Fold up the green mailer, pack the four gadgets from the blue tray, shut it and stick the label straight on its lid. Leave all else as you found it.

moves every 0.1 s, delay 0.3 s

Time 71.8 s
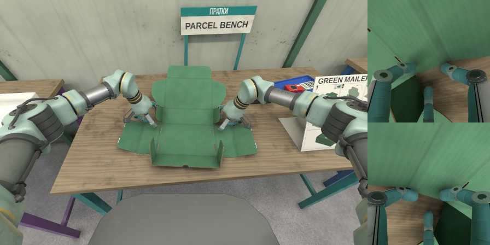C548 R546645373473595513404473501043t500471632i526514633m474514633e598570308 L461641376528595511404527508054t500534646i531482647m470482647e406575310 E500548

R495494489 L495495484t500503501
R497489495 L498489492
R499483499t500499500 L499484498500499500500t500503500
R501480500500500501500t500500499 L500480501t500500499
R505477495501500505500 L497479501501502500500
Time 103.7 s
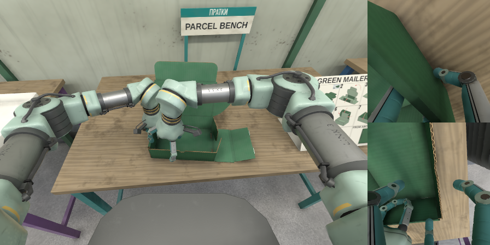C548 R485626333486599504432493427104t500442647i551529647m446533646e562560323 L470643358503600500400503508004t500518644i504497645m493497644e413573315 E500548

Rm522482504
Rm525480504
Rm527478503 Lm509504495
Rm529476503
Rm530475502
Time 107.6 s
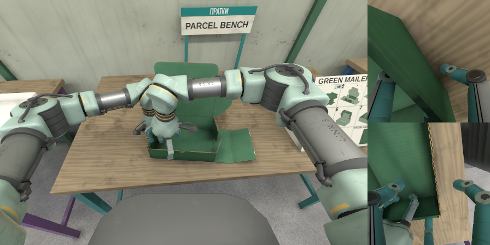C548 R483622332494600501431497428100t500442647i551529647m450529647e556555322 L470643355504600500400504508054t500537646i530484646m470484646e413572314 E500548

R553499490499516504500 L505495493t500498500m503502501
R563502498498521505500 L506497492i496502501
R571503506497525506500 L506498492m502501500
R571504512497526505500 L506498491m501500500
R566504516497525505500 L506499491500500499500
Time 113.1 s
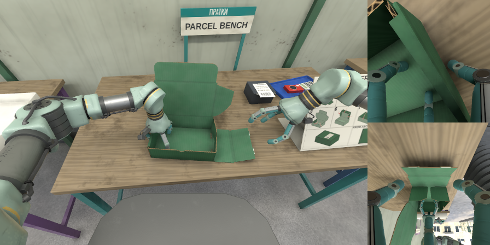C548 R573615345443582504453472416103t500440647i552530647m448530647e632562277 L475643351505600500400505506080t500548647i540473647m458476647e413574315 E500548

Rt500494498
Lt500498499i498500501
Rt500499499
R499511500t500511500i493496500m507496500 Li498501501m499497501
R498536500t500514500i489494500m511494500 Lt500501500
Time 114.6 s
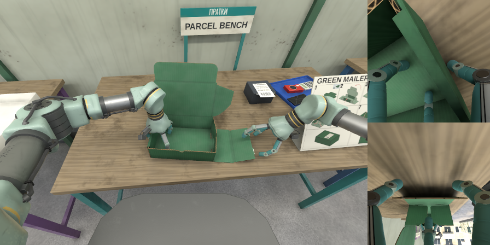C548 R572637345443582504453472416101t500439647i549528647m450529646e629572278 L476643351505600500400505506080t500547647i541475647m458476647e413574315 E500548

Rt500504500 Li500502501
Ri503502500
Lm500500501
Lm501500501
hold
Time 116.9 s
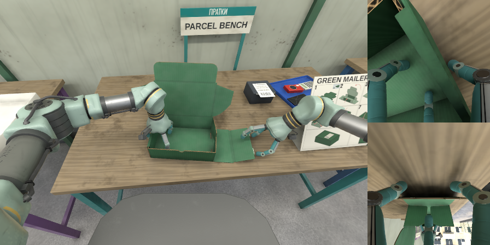C548 R569638344443582504453472416089t500447647i545526647m455526646e628572278 L476643351505600500400505506080t500548647i541476647m458476647e413574315 E500548

R473485502500500499500 Lt500501500
R475479501500500498500 Li502500501
R474474501500500497500
R474470501500500497500 Li502500501
R472467502e491485517
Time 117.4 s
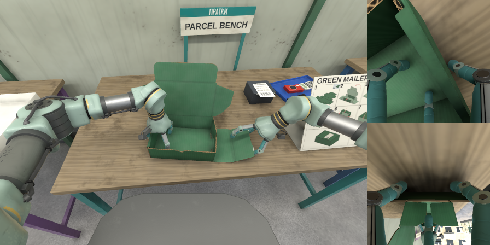C548 R559637345443582505452472417089t500447647i545526647m455526646e626573281 L476643351505600500400505506080t500548647i541476646m458476646e413574315 E500548

R469465502
R465465502501500499500 Li502500501m502502500
R462467501503501498500
R459470501506502497500i499501500
R457473500508502497500t500501500
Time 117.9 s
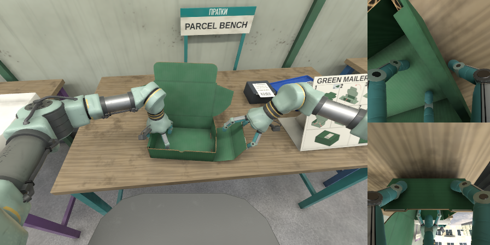C548 R549626345446584505451473417090t500447647i547526647m455526646e623569286 L476643351505600500400505506080t500549647i541476646m459476646e413574315 E500548

R455477500510503496500i497502500
R454482500511504495500
R455489500511507492500i497501500 Lt500500501
R458495500510510490500i497501501 Lt500500501
R467499500506515490500i498500501
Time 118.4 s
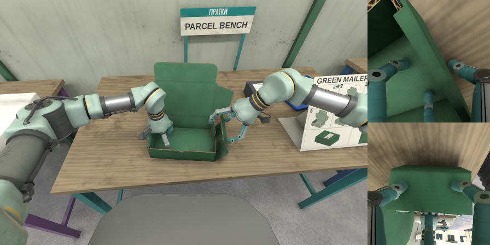C548 R536616346449585511449481416090t500447647i548526646m455526646e619564293 L476643351505600500400505506080t500548647i542476646m459476646e413574315 E500548

R478502501502520491500 Lm502501500
R489503501498524492500 Lt500501500
R496504501495527494500 Li503501502m501501501
R501505501492527496500i498501500
R504507502489526499500
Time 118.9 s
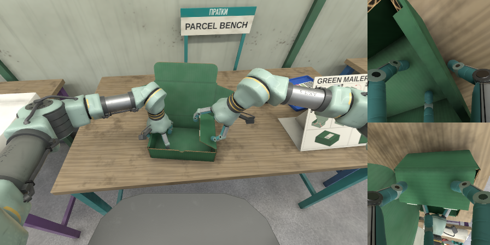C548 R522614347464589527434496425089t500448647i546526647m455526646e609562303 L476643351505600500400505506080t500548647i542476646m459476646e414574315 E500548

R505509502484523504500t500499500i498502500e494507503
R506511503481520509500i499503500e501510498
R505513504478516512500e502517496
R504514504477514514500i500504500e501520496
R500516504477511514500
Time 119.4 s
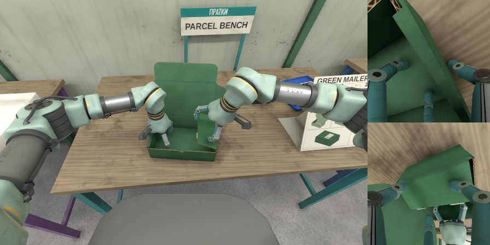C548 R524616347475594525414490451088t500447647i545525646m455526646e603561307 L476643351505600500400505506079t500548647i542476647m459477647e414574315 E500548

R497517503478511512500i501504501 Li503501501m500499500
R495516501483515506500i501504501
R494513499489519499500i501504501
R495508499495517496500
R497505499498511496500
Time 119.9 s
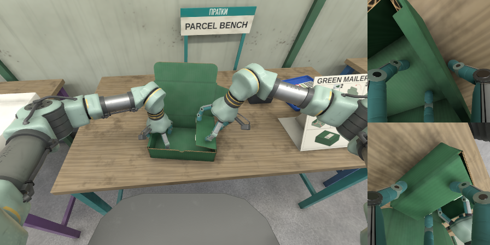C548 R524620348464593505411467470088t500447647i545526646m455526646e603567306 L476643351505600500400505506079t500548647i542476647m459477647e413574315 E500548

Ri501500500 Lm499500500
hold
Ri500499500 Li503501501
Ri500498500
R500501499500501499500t500504500i498496500m504498500 Lm499499501
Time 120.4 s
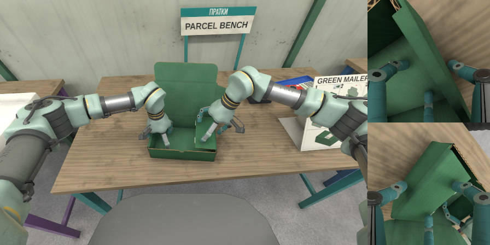C548 R523624348466594502406466490090t500447647i546529647m455526646e601569307 L476643351505600500400505506080t500548647i542476647m459476646e414574315 E500548

R502504498498506493500t500505500i497496500
R504508497497512487500t500505500i497496500m504497500
R504511498496514482500t500505500i497496500m504497500
R502513500497513480500t500505500i497496500m504497500 Lm498499500
R501514501498509479500t500505500i496496500m504498500
R500515502498505479500t500505500i496497500m504497500
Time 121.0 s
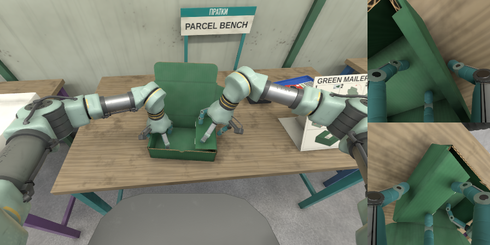C548 R524625348470595502405470495084t500451647i546528646m458524646e600568308 L476643351505600500400505506080t500548647i542476647m459476647e414574315 E500548

R500514502498503481500t500505500i496497500m504497500
R501512503498501484500t500505500i496497500m504497500 Li503502501
R501511503499500487500t500505500i496497500m504497500 Lm498499501
R502510503499500489500t500505500i496498500
R502509503499500491500t500505500i496498500m503497501
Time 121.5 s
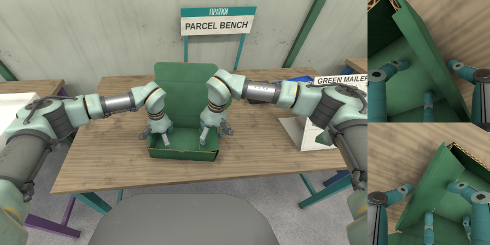C548 R525630348496600501400496508071t500459647i541524646m464521646e589564314 L476643351505600500400505506080t500548646i542475647m459476646e414574315 E500548

R503507503499500492500t500505500i496498500m503497501
R503505503499500495500t500505500i496498500m503497500 Lm497499501
R504504503t500505500i496498500m504497500 Li503503501
R504503503498500500500t500505500i496498500m504497500
R504503503498500501500t500505500i496498500m504497500
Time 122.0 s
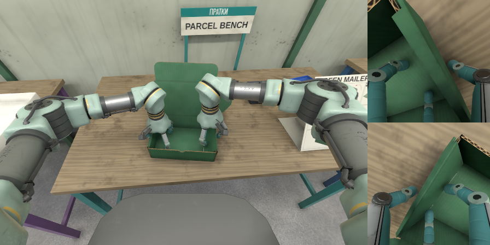C548 R526634349512599499401512508057t500468647i535520647m469519647e581562318 L476643351505600500400505506080t500548646i542475647m459476647e414574315 E500548

R504503503498500502500t500505500i496498500m504496500
R504502502498500502500t500505500i496497500m504496500
R504502502498500504500t500505500i496497500m503496500
R504502502498500505500t500505500i496497500m504495500
R505502503498500506500t500505500i495497500 Lm496499500
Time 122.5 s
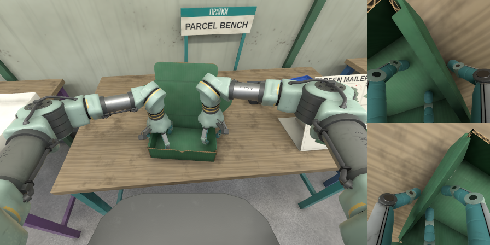C548 R528636350512599497401512507044t500476647i529517647m474518647e580563318 L476643351505600500400505506080t500548646i542475647m459476647e414574315 E500548

R505501503498500507500t500500499i495497500m504495500 Lt500502500
R505501503498500508500i495496499m504494499 Li503504500
R505501503499500508500i494495499m504494499
R505502502499500507500t500499500m505494499 Lt500502501i503504501
R504501502499500505500i495495499m504494499
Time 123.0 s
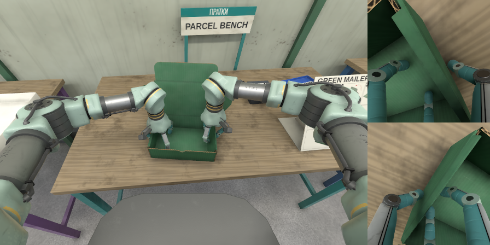C548 R529636352505600495400505506036t500480647i526516647m478517647e583564317 L476643351505600500400505506080t500548646i542475646m458476647e414574315 E500548

R503501501i494495499m504493499
Ri494495499m504493499
Rt500499500i494494499m504493499
Ri494494499m505493499 Li503505501
Ri494494499m505493499 Lm498500501
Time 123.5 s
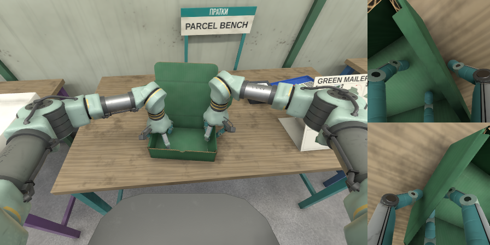C548 R529636352496600493400497506032t500479646i522515648m481515647e587567315 L476643351505600500400505506081t500548647i542475646m458476646e414574315 E500548

Ri493493499m506493499
Rt500499500i493493498m506492498
Ri492493498m507492498 Lm499499501
Ri492492498m507492498
Ri492492498m507492498
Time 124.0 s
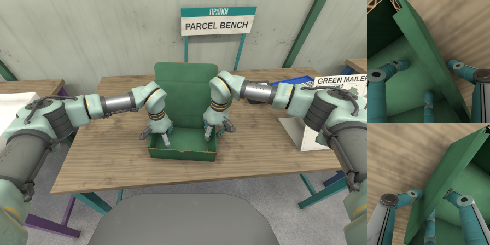C548 R529636352496600493400497506029t500478646i519514649m483514649e587567315 L476643351505600500400505506081t500548647i542476646m458476647e414574315 E500548

R503502499501500500500i492492498m508491498
R503505500503501500500i491491497
R503509500505501499500i491491497m508491497 Lm499500500
R503511499506501499500i492491497m508491497
R503513499505501499500i492492498m508491498 Li503506502
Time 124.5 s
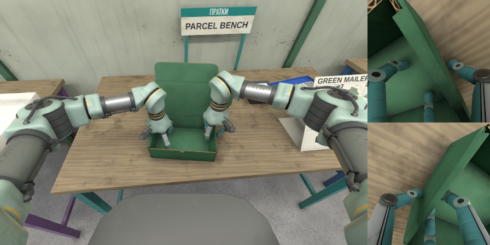C548 R529636352496600494400496506024t500477646i515512649m486512649e587567315 L477643351505600500400505506081t500548647i542475646m458476647e414574315 E500548

R503514499i493492498m506492498
R503513499t500506498i491490493m509490493
R503510499t500514495i483486486m517485486
Rt500517492i478484481m522483481 Lm500499500
Rt500513493i480486484m520487484
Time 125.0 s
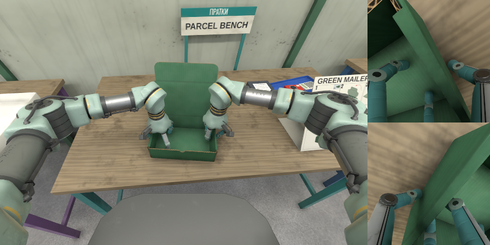C548 R529640353496600500400496507013t500477646i507508649m494508649e589569314 L477643351505600500400505506081t500548647i542476647m458476647e414574315 E500548

R502503499500500499500t500512494i480488485m520487485 Li503505501m500499500
Rt500511495i481488486m519488486
Rt500510496i481489487
Rt500515493i476486481m524486481 Li503505500
Rt500517492i474484478m526484478
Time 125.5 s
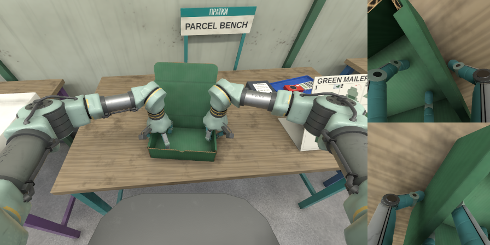C548 R529641353496600500400496507004t500483644i506504646m495504646e588570314 L476643351505600499400505506081t500548647i542476647m458476647e414574315 E500548

Lm501499500
hold
R501504499i474485478
R501509499
R501512499
hold
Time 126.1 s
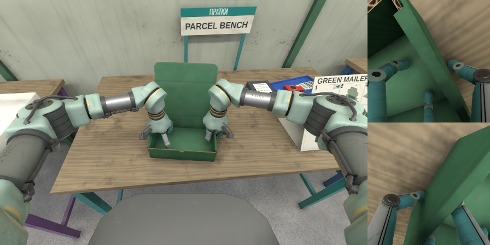C548 R529641353497600500400497507003t500484644i505503645m495503645e588570314 L476643351505600500400505506081t500548647i542476646m458476646e414574315 E500548

Rt500517491
R501511499 Lt500501500
hold
Lm501500501
Rt500516492
Rt500514493i476486481m523486481 L496508498t500509500i509501501m494497500
Rt500512494i478487483m522487483 L496502498500501501500t500513500i514498501m490494500
Rt500511495i479487485m520487485 L495496499t500515500i515497501m488493500
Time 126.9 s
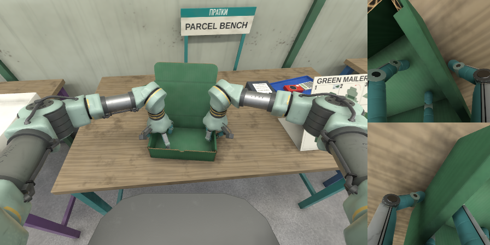C548 R529642353497600501400497507002t500485643i505504645m496503645e588571314 L476643352505600500400505506081t500548646i542476646m458476647e414574315 E500548

Ri480488485m519488485 L496488500500502501500t500511500i515496501m490494500
Rt500511495i481489486m519488486 L497479500t500501500i512497500m497499500
Rt500510496i481489487m518489487 L498468500t500496500i501497499m502501500
R501506498 L498463499t500495500i494498499m503502500
Ri482490487 L498460499i493499500
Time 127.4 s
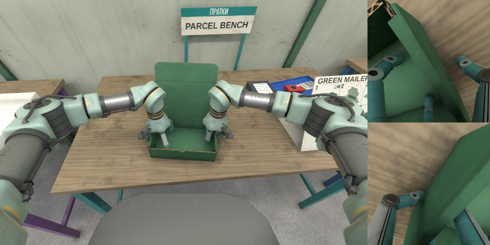C548 R529643353497600500400497507003t500483644i506503645m496503645e588571313 L476643351505600499400505507107t500563647i554474648m447469647e414573315 E500548

L498459499i495500500
Ri482490488m517490488 L498458500
L503462496500503500500
Rt500510496 L514472488501511500500
L525483479501518499500
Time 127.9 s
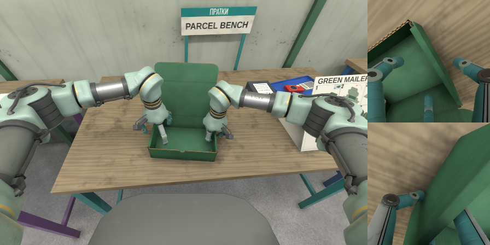C548 R529643353497600501400497507003t500483644i506503645m495503645e588571313 L475628351504600500400504508101t500559647i551471647m449470647e412565315 E500548

L533491474501523499500
L536494472501525499500
L539496471502528499500
L541496471502530499500
L545497470502532499500
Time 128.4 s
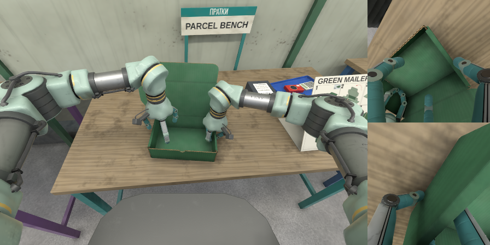C548 R529643353497600501400497507003t500483644i506503645m495503645e588571313 L480620346505600500403505522101t500559647i550471647m449470647e413559317 E500548

L547497473502532499500
L547499476502530500500
L545499482502527500500
L544500487502524500500
L538500491501520499500
